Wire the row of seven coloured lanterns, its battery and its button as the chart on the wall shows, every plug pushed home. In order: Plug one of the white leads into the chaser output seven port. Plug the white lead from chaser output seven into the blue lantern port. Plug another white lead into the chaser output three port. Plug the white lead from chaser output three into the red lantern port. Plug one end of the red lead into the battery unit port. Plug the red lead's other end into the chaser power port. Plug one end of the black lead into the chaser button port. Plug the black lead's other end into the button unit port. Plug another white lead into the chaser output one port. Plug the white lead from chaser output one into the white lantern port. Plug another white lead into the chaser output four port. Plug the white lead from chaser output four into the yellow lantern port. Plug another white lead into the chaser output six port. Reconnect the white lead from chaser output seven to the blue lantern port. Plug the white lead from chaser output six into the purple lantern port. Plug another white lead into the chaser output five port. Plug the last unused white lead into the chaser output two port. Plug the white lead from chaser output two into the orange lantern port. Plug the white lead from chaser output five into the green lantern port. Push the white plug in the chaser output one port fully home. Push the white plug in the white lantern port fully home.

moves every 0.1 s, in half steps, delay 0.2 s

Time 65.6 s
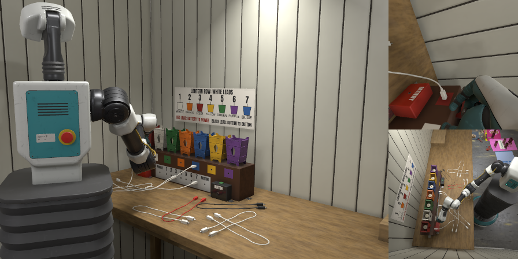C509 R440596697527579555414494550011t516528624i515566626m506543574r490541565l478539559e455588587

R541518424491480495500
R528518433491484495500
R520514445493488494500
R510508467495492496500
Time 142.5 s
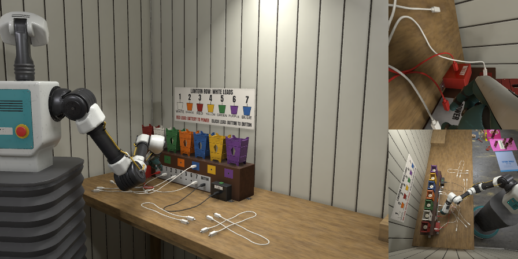C509 R451617681536576554416502554011t516529625i515566625m507543571r490540564l478540557e440597569

R419458493494444498500m500500502r500500501l500500501
R415472492496442501500m500500502
R412486493498442501500
R416502494498442501500l501499501
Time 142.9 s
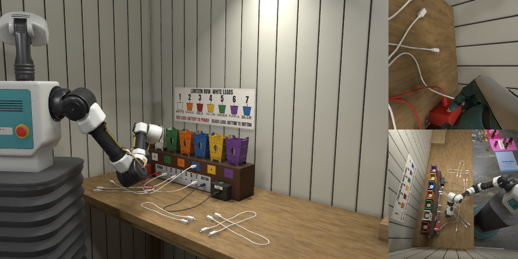C509 R433609680513578561401505515011t515529625i515565625m507543573r490540566l478540558e440595576

R418516497497442503500
R421532498499444504500
R423548498501446504500
R430556498500450506500
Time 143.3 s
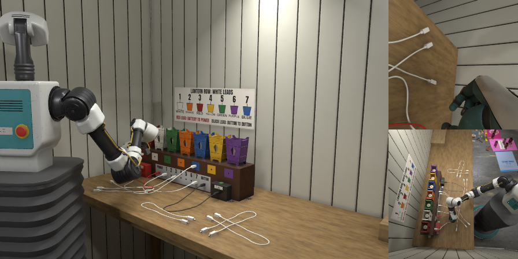C509 R414613679486579560404504472011t515529625i515565625m507543574r490540566l479539559e430596586

R438556499500458506500
R451550496501468504500
R462542493501476502500
R479524494500486500500
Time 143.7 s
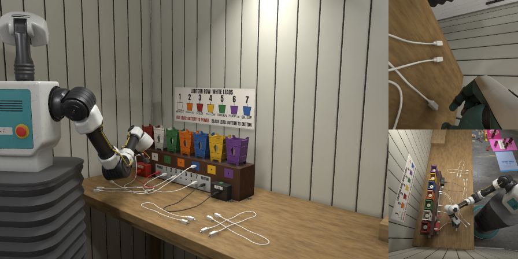C509 R400626678464577553418500443011t515529625i515565625m507543574r490540566l479539559e419596593

R491508495
R497498497500500500500
hold
hold
